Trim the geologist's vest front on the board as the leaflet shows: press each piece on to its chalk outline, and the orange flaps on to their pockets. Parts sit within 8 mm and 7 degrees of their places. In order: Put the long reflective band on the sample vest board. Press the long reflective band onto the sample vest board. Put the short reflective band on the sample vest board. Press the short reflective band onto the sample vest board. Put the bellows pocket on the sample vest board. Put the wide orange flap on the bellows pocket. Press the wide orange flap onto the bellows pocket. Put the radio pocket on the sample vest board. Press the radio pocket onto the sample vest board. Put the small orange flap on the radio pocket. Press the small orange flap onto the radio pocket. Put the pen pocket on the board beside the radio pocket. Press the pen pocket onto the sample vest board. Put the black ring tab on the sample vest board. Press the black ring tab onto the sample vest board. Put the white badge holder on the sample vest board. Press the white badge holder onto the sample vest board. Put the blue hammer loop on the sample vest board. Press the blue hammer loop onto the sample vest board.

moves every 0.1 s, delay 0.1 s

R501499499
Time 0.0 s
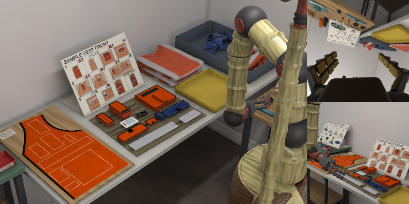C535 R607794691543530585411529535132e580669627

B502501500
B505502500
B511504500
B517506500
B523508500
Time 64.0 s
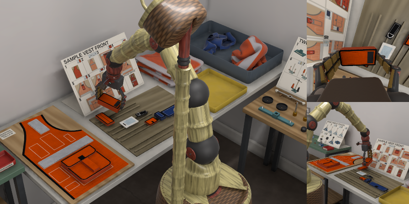C535 R445828730485597520590521462114e509699651

R475492481516470502500
R475494481513469498500
R475495480510468494500
R475496481509468492500
R476497481509468491500
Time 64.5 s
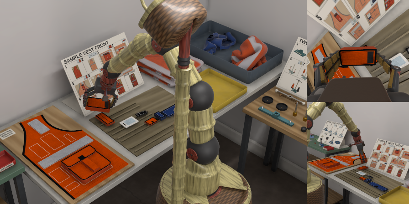C535 R431825720470590531595524522114e510696642

R477499481510468491500
R477499481510468492500
R477499481510468492500
R477499482510468492500
R477501481510468492500
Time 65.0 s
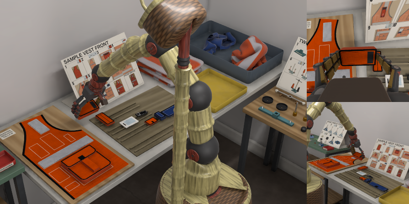C535 R418825710467590528568502574114e505697639

R477503481510468493500
R477502481510468493500
R476502480510468493500
R476504480509469491500
R476506480506469489500
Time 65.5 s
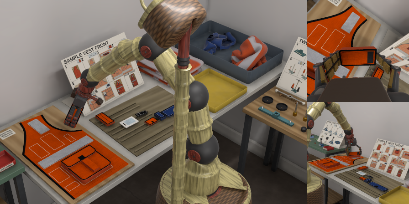C535 R405827701464590525514479597114e499699638

R476505480502470485500
R477506480499471482500
R477507480496473480500
R477509480494475480500
R478509481493478483500
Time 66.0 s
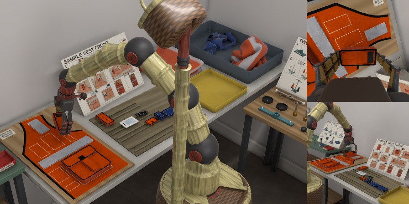C535 R393831690481598511457482588114e485707640

R481509483494481487500
R486508486497486493500
R491506490499491497500
hold
R499498499
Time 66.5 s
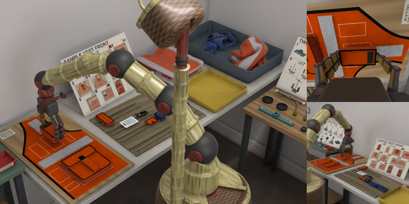C535 R383837682501600500430500571114e469720642

hold
hold
R502503499499499500500
R502508498
R502514499
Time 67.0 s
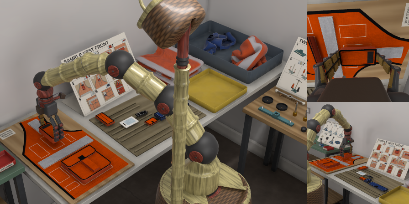C535 R383837682501600500429501570114e469721642

R501515500
R502512500
R502507500
R502503499
R502501499500500500510
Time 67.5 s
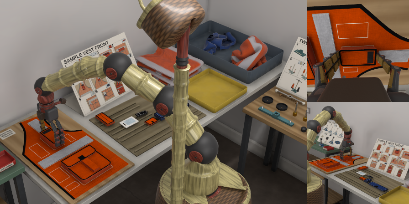C535 R383844681501600499429501570114e467724643

R501499500
hold
hold
hold
hold
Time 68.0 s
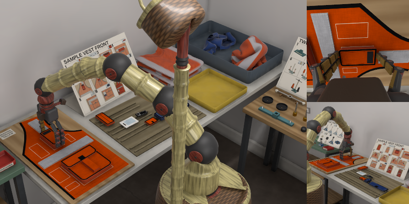C535 R383845681501600499429501570123e467724643

R501496500
R501484500
R502473500
R502476500
R502488499
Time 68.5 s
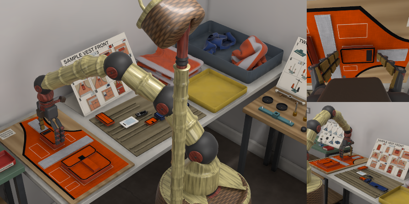C535 R383840682501600500429501570124e468722642

hold
hold
hold
R502498500500500501460
R502498500500500501460
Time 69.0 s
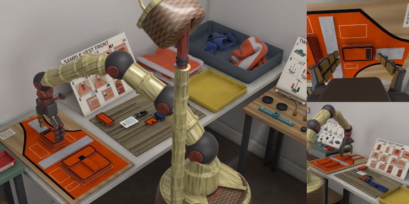C535 R383837681501600499429501570124e469721642

R502498500500500500460
hold
R501498500500500500460
R501498500500500500460
R501498500500500500460
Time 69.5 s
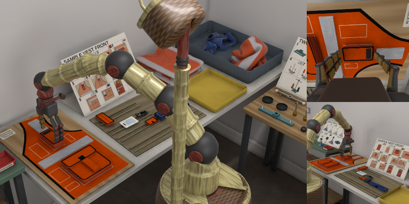C535 R383837681501600499429501570106e469721642

R501498500500500500464
hold
hold
hold
hold
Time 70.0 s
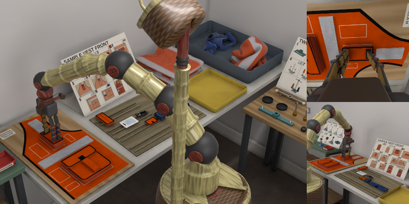C535 R383837681501600499429501570062e469721642

hold
R502499500
R502500500
hold
hold
R501499499
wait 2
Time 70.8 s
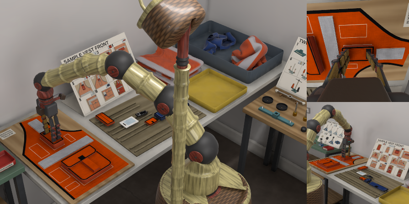C535 R383838681501600499429501570061e469721642

R502499500
R502500500
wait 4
R502495500
R503488500
R507476502500500501500
R515468505501500502494
R528468510504500507500
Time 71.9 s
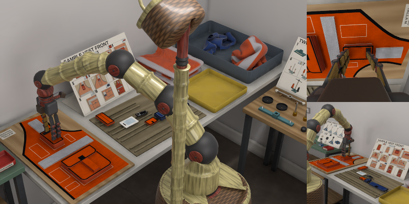C535 R384834682501600499429501570061e470719642

R540473514507501512500
R547478516509501517500
R548483517512501519500
R551490518513501517500
R556493520512501512500
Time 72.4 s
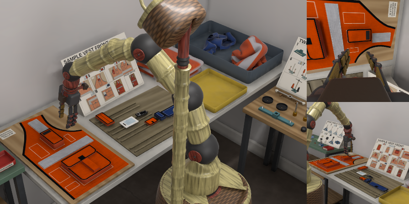C535 R403822689477596513432475569055e496699635

R561496521509501506500
R564498522506501500500
R565501522503502497500
R564503522503502495500
R564505522503502494500
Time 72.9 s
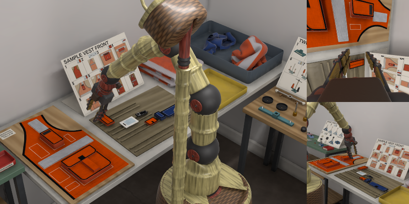C535 R434821700467591526437458565055e519690630

R564506521503502494500
R565507521500503493500
R564509521496503490500
R562511521491502487500
R559513519484501484500
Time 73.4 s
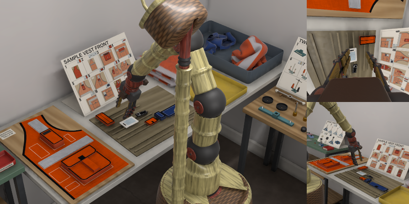C535 R466824710477593528435464567055e529689630

R554512517481501484500
R547512515482501486500
R538511511487501491500
R527508507493500495500
R517504504
